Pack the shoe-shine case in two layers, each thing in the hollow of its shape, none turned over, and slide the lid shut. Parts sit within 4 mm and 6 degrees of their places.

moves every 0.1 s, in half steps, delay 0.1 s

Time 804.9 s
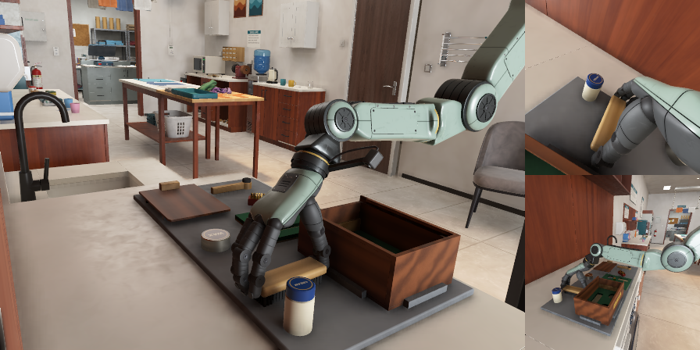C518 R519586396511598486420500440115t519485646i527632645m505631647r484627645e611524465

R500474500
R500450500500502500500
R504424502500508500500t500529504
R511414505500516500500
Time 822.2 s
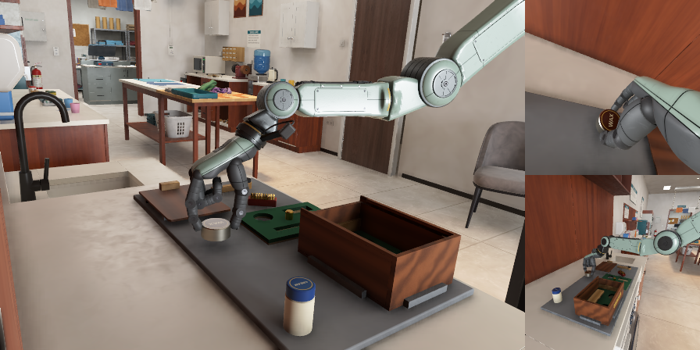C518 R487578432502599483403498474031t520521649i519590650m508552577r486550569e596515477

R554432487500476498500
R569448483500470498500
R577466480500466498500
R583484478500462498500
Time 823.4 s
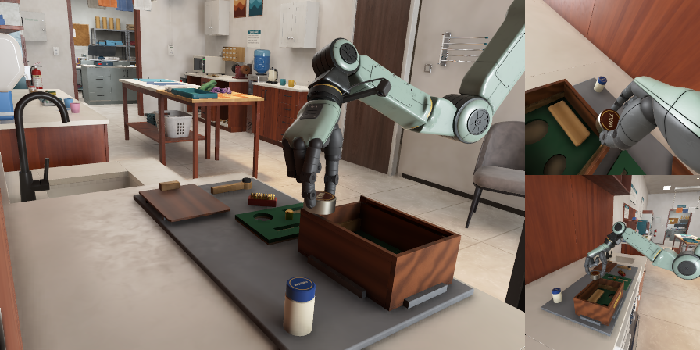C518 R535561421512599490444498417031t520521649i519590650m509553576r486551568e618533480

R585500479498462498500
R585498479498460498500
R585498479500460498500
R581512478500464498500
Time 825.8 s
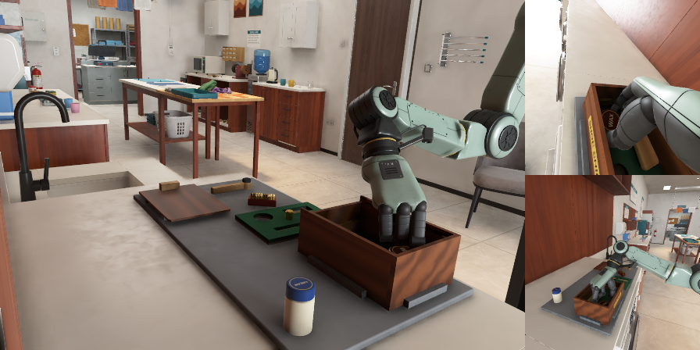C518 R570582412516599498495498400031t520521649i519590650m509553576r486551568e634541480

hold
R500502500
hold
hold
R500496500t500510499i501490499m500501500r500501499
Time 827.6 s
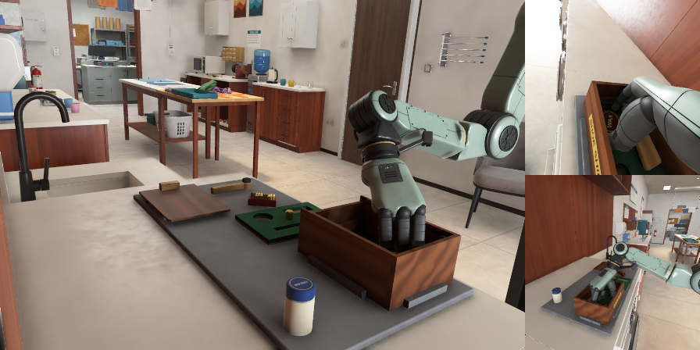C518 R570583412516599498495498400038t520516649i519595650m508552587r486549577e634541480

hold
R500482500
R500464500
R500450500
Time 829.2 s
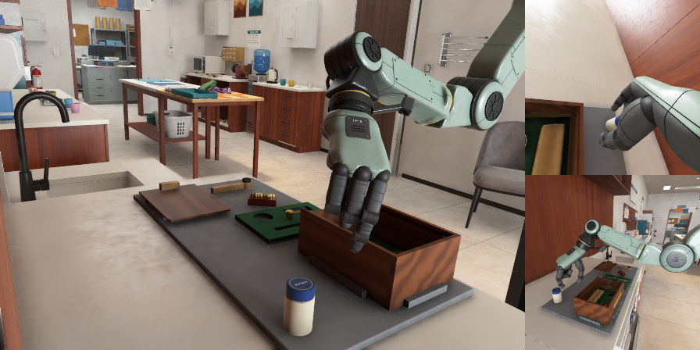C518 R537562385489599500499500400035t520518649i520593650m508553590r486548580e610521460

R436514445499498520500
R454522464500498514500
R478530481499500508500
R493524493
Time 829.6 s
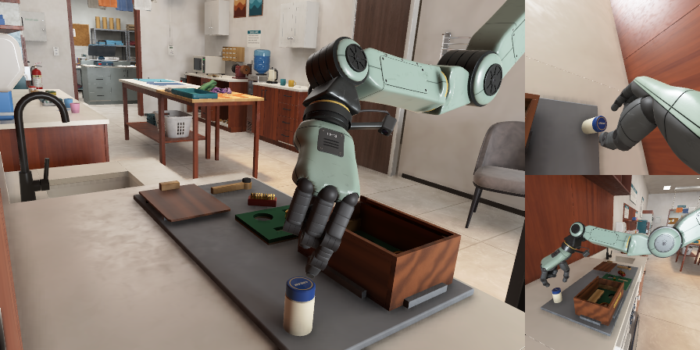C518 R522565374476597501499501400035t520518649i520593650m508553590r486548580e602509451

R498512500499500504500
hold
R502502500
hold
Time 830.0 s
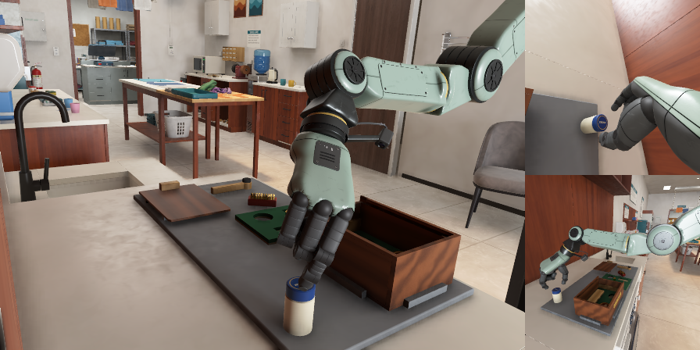C518 R521568373474597501499500400035t520518649i520593650m508553590r486548580e602508451

R500514500
R500530502
R502536502498500500500
R500532500
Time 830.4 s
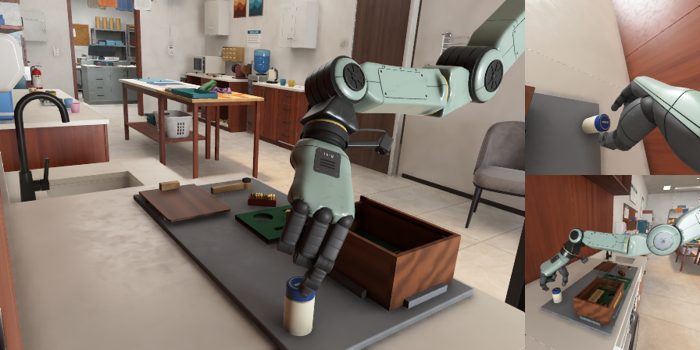C518 R521572373474597500499500400035t520518649i520593650m508553590r486548580e602508451

R500522500
hold
hold
Rt500502500i500499500
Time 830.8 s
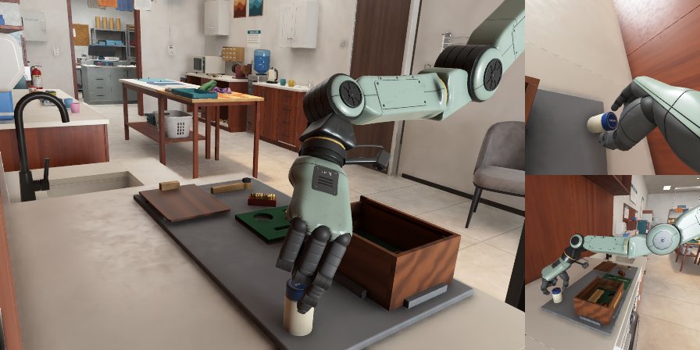C518 R521576373474597500499499400035t520518649i520593650m508553590r486548580e602508451

Rt500505500i500496500
Rt500508500i500492500
Rt500510500i500490500
Rt500511500i501489500
Rt500506500i500493500
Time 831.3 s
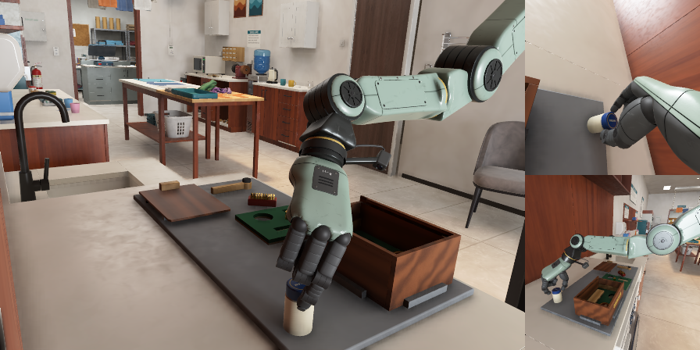C518 R521576373474597500499499400025t520526649i520586650m508553590r486548580e602508451

Rt500502499i500497499m500500499r500500499
Rt501506498i501493498m500499496r500500497
Rt501511497i501489497r500500496
Ri501490498m500500496
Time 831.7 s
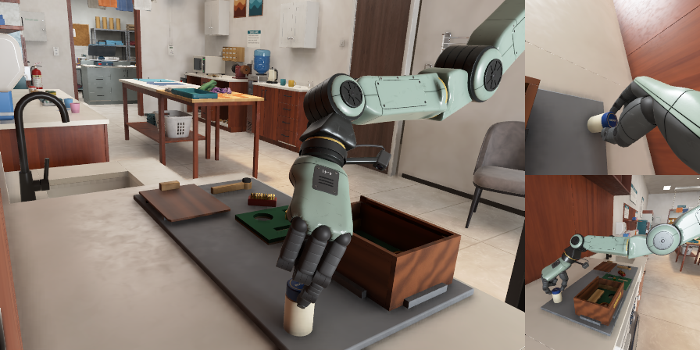C518 R521576373474597500499499400020t520529649i520582650m508553589r486548579e602508451

Rt501512498i502489498m500500496r500500497
Ri502489498m500500496r500500497
Rm500500496r500500497
R500498500m500500496r500501497
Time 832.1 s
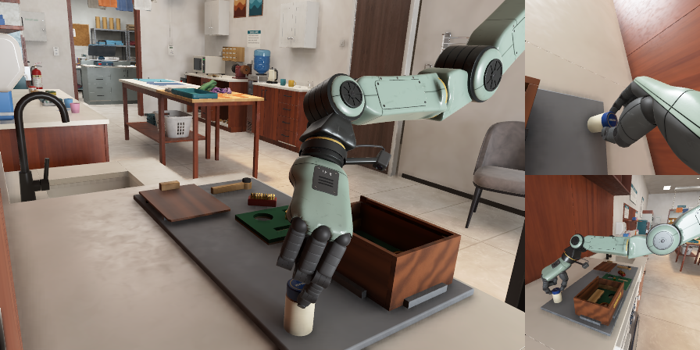C518 R521576373474597500499499400018t520530648i521582650m508552583r486548574e602508451

R500486500i501488497m500500496r500501497
R502468500
R503442504m500501497r500501497
R507420511
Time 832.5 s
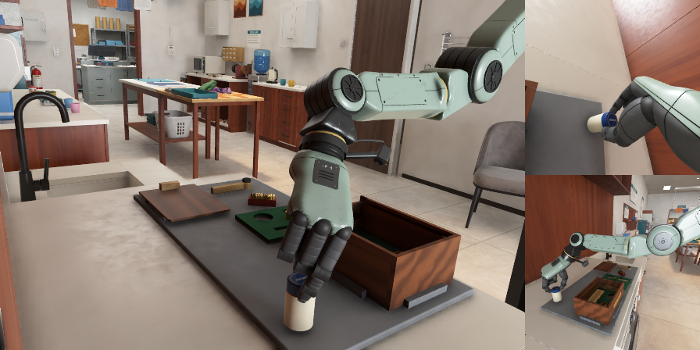C518 R521573373474597499499499400018t520530649i520581650m508552578r486549571e603509451

R515418526500498500500
R523424537500496500500t501512497m500501499r500501498
R532438552500496498500
R540454568500494498500
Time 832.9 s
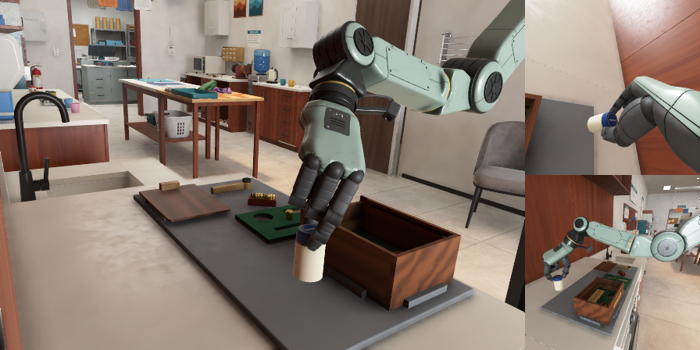C518 R525556377473596499501499400018t520530649i520581650m508554576r486550568e606514455

R546474579500492498500
R550490583502492498500
R551502587502492498500
R553508588500492498500
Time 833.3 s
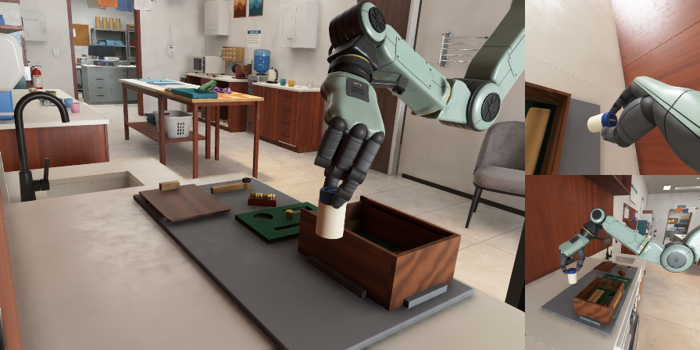C518 R534549393473596497506498400019t520530648i520581650m508554576r486551567e612525464

R553510588500492498500
R553510589502492498500
R553510590502492498500
R553512588502492498500
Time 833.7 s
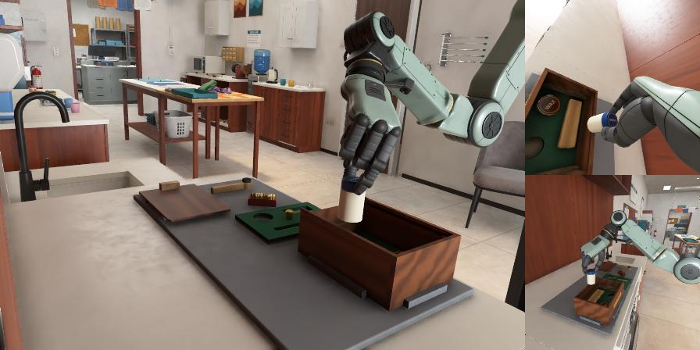C518 R546550413473596495512498401019t520530648i520581650m508554576r486551567e622535476

R550522581500492498500
R540540566500492498500
R526548546
R513544522502498498500
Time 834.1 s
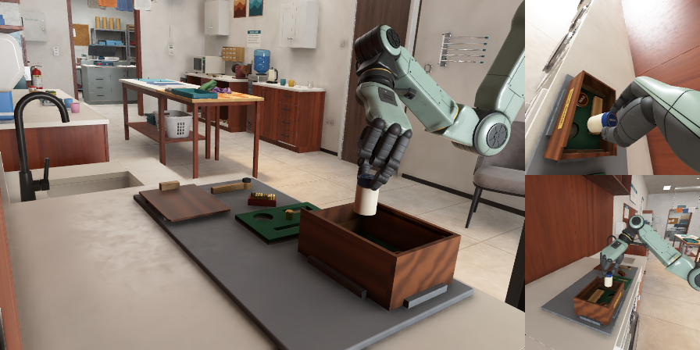C518 R557555430474596493518498402019t520530648i520581650m508554576r486551567e633541485

R505532507
hold
hold
hold
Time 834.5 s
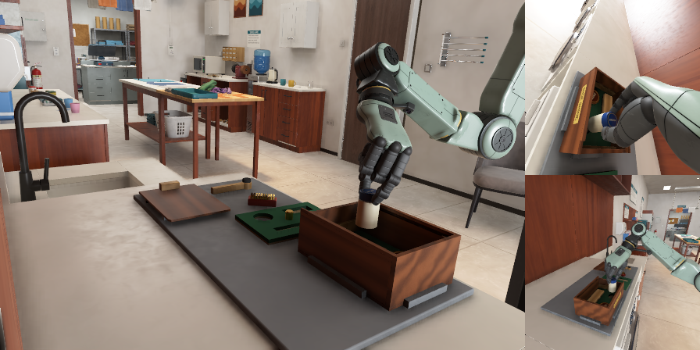C518 R558562432474596493518498402019t520530648i520581650m508554576r486551567e637543487

hold
R500508500
R500516500502500500500
R500524500
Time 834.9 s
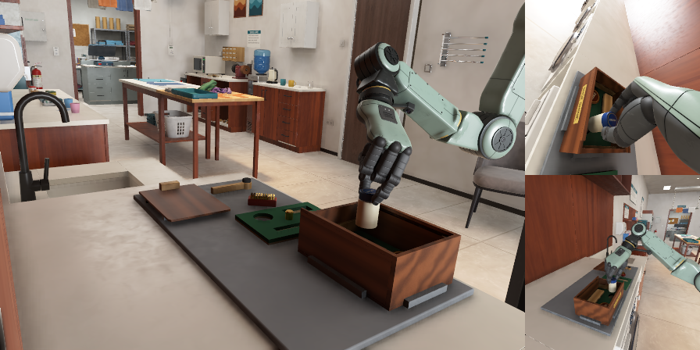C518 R558563433474596494518498402019t520530648i520581650m508554576r486551567e637543487

R500526500
R500526500
R500522500
R500516500
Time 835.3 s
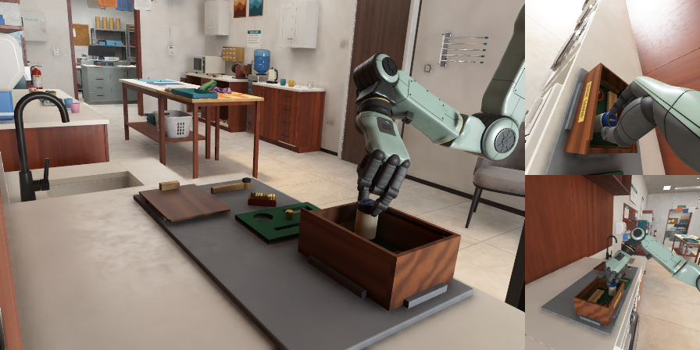C518 R558569433474596495518499402019t520530648i520581650m508554576r486551567e639544487

R502510500
R502508500
R500508500
R500510500
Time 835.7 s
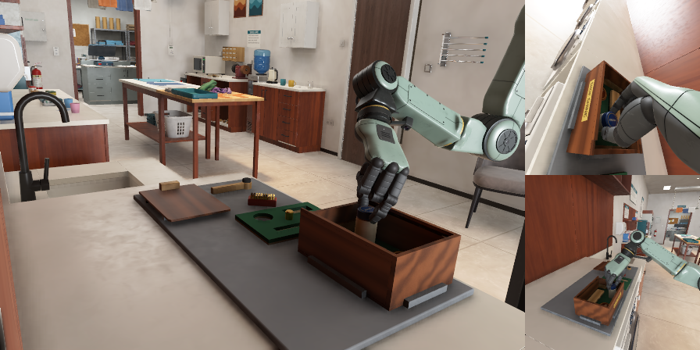C518 R558572433474596494518499402019t520530648i520581650m508554576r486551567e640544488

R500512500
R500512500
R500510500
hold
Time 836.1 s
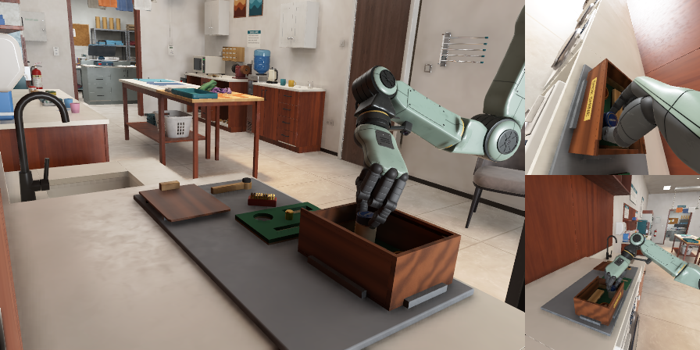C518 R558574432474596494518499402019t520530648i520581650m508554576r486551567e641545488

hold
Rt500509498i501491498
R500498500t500503500i500497500
Rt500499500i500501500
hold
Ri500501500
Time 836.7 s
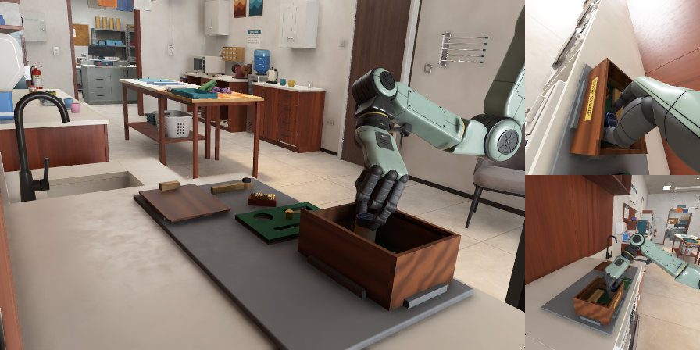C518 R558575433474596494518499402021t520528649i520583650m508554576r486551567e641545488

Rt500499500
Rt500497500i500503500
Rt500493500i500507500m500499504r500499504
Rm500500507r500498507
Rt500496500m500500507r500497508
R500498500t500499500m500500507r500499507
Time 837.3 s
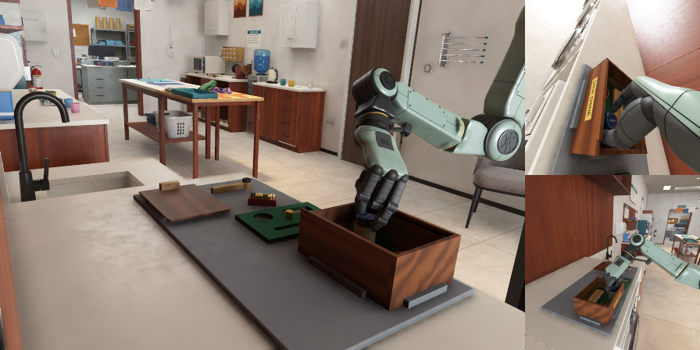C518 R558575432474596494518499402030t520522649i520589650m508553580r486550571e641545488

R500486500m500499506r500500505
R498470502m500499505r500500504
R490456513499502504500m500499503
R480454528499504510500t500502500i500498500m500500502
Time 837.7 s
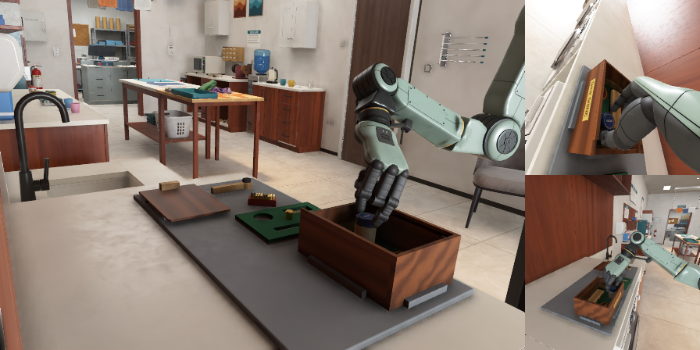C518 R558571433474596494518499402031t519521649i520591650m508553588r486549578e640544488

R463472550498506516500t500501500i500499500
R449494568497508522500t500505500i500495500m500500499r500500499
R444508575497510524500t500501500i500499500m500500501r500500501
R442510575497510526500i500499500
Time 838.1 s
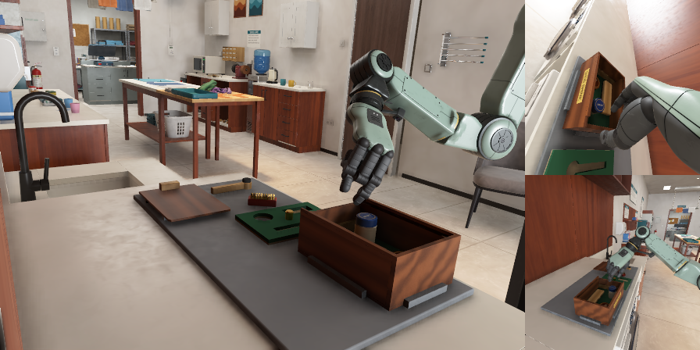C518 R550565443463593494514499401029t520523649i520589650m508552589r486548579e640544491

R442510575498510528500t500505499i500495499m500500499r500500499
R442510575499510526500t500501500i500498500m499500500r500501500
R442510575501510526500t500502500i500498500
R442510575501510526500t500499500i500502500m500500501r500500501
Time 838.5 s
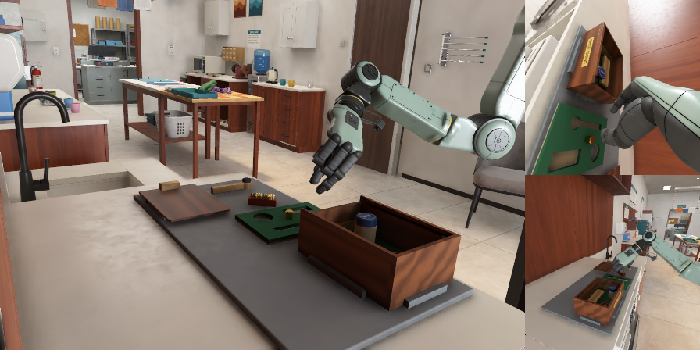C518 R536567459445584495507499400023t520527648i520585650m508552589r486548579e642545496

R442510575500510528500i499501500
R442510575500510528500t500499500
R442510573503510527500
R442514571503510525500
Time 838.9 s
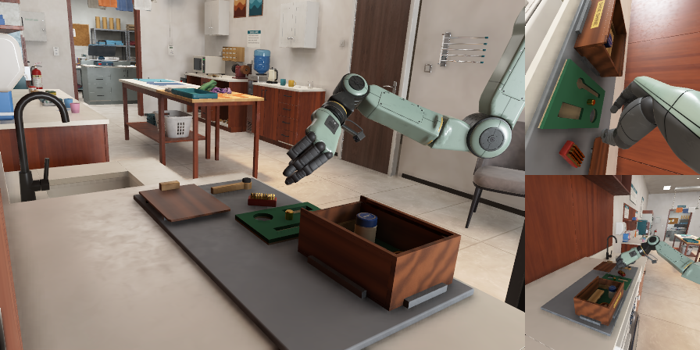C518 R523568476429571499500499400025t520526648i520587650m508552590r487548580e642545499

R452532560501510522500
R464548544502508518500
R481546522
R493534507
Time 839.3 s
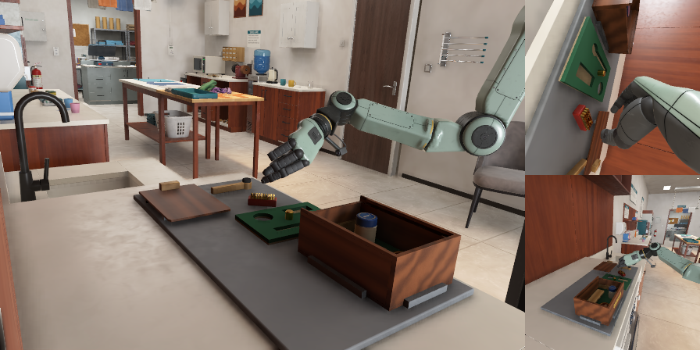C518 R512574490419559505494499400025t519525648i519587650m508552590r487548580e641545502

R498518500
hold
hold
R500500500
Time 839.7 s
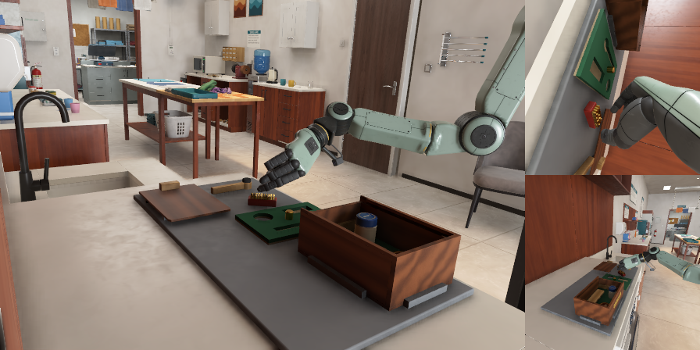C518 R511579491419558506493500400025t519525648i519587650m508552590r487548580e640545502

R500502500
R502510500500500502500
R502520500
R500530500
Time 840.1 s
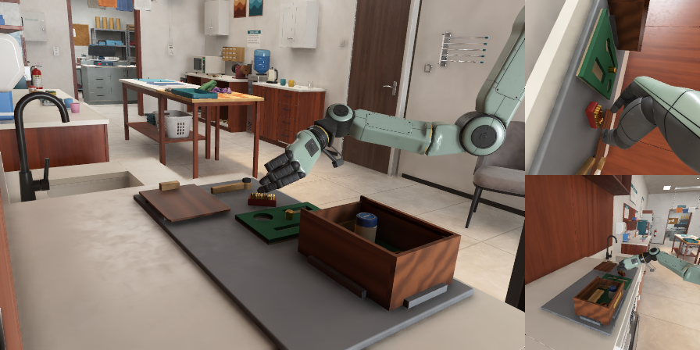C518 R511580491418557506493500400025t519525648i519587650m508552590r487548580e641545502

R500534500
R500530500
R500522498
hold
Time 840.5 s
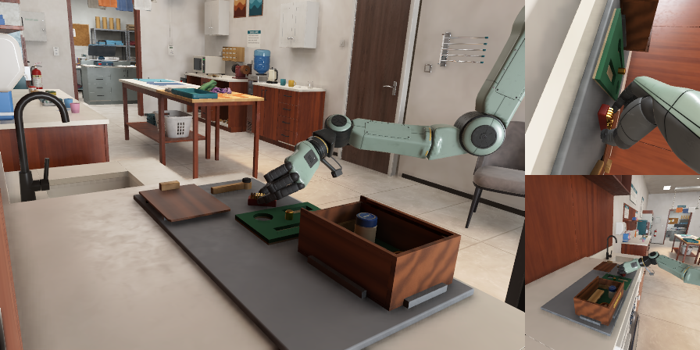C518 R511587491418557506493500400025t519525648i519587650m508552590r487548580e641545502

R502502500
hold
Rt500503500i500496500
Rt500506500i501493500
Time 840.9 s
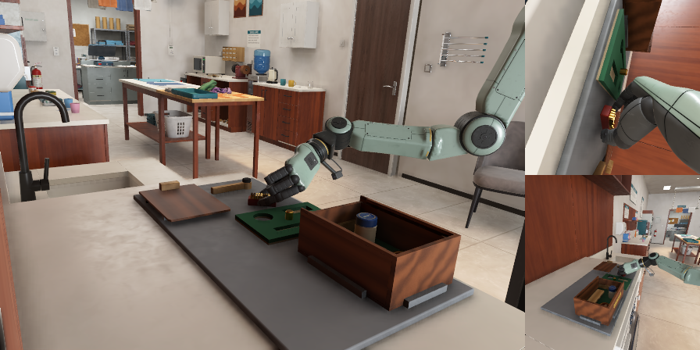C518 R511588491418557506493500400025t519525648i519587650m508552590r487548580e641545502

Rt500509500i501490500
Rt500510500i501489500
Rt500510500i501490500
Rt500498500i500499499
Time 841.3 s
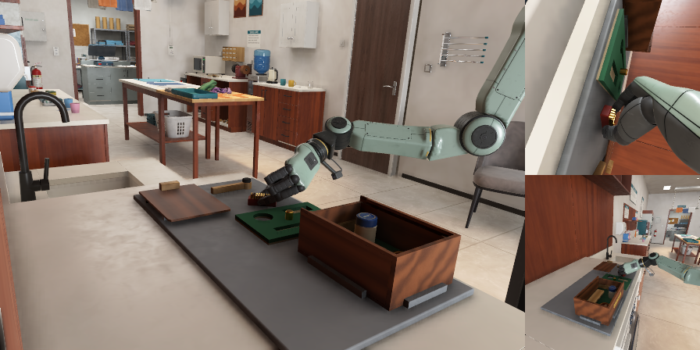C518 R511588491418557506493500400012t520534649i520578651m508552590r487548580e641545502

Rt501503499i501495498m500500499r500500498
Rt501508497i502490496m500499496r500500496
Rt501512497i502489497
Rm500500496r500500496
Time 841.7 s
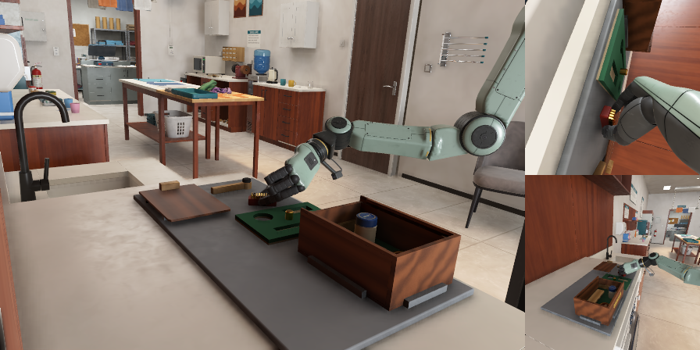C518 R511588491418557506493500400011t520533648i521576650m508552587r487549577e641545502

Rt501512497i501489497m500500496r500500497
Rm500500496r500500497
Rm500500496r500501497
hold
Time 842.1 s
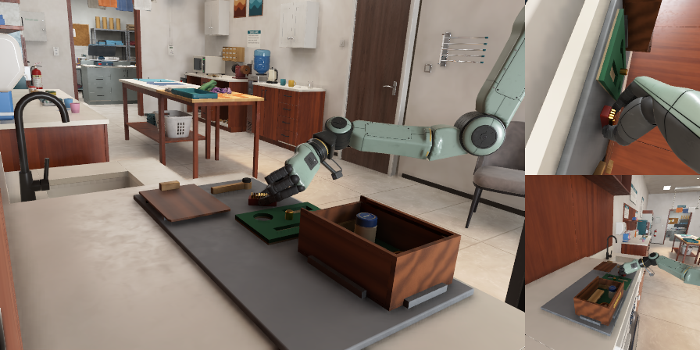C518 R511588491418557506493500400011t520534648i521576650m508552582r487549573e641545502

Rm500500496r500501497
R500490500
R502472498m500500497r500501497
R511464493500490500500m500501498r500501497
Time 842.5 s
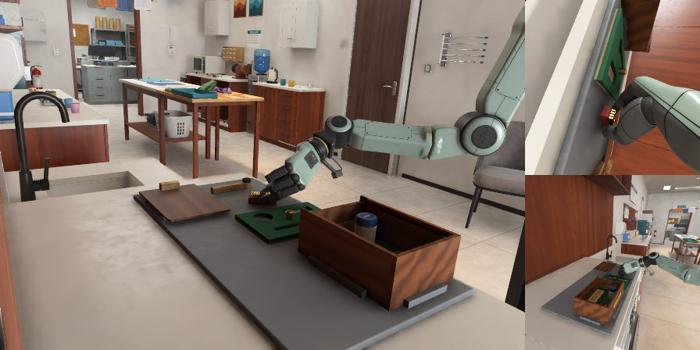C518 R511586491418557506493500400011t520534648i521576650m508552578r486550570e641545502

R528468485500476500500
R537478479500468500500
R541488477500466500500m500501499r500501499
R541494477500464500500
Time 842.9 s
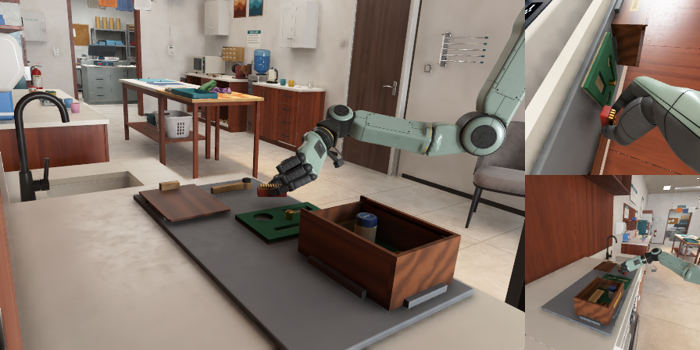C518 R517580487418557491511500401011t520534648i521576650m508553577r486551568e641545503

R542496475500464500500
R540496475500464500500
R540496475500464498500
R535502478498468498500
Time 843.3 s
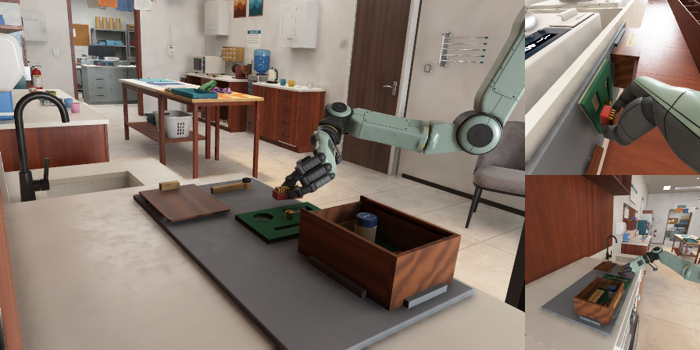C518 R527579480423557470537501407012t520534648i521576650m508554576r486552567e640544504

R524514485498478498500
R513518492500488500500
R504508497500494500500
hold
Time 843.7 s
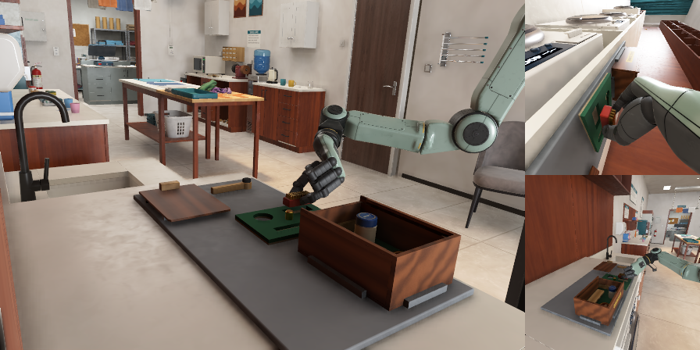C518 R531582477428557459549500413012t520534648i521576650m508554576r486552567e638544505

hold
hold
R500508500500502498500
R500516500501502496500
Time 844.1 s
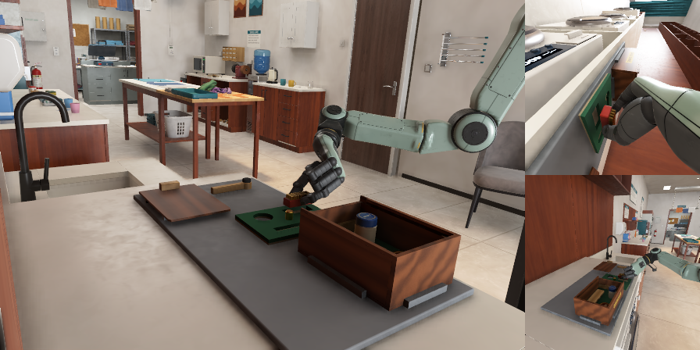C518 R531582477429557459550500413012t520534648i521576650m508554576r486552567e637543505

R500514498
R500510500
R500510500
R500508500
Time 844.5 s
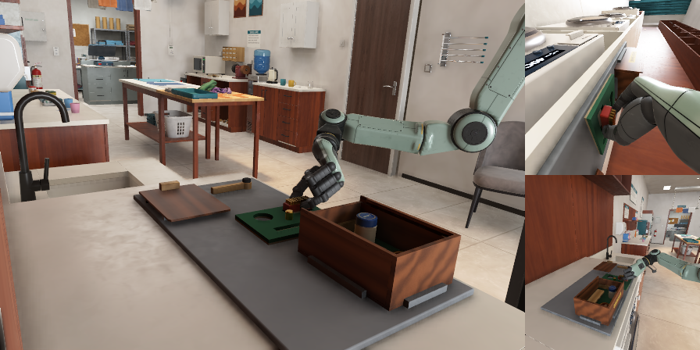C518 R531585477430558459549499413012t520534648i521576650m508554576r486552567e637543505

R500506500
R500508500
hold
hold
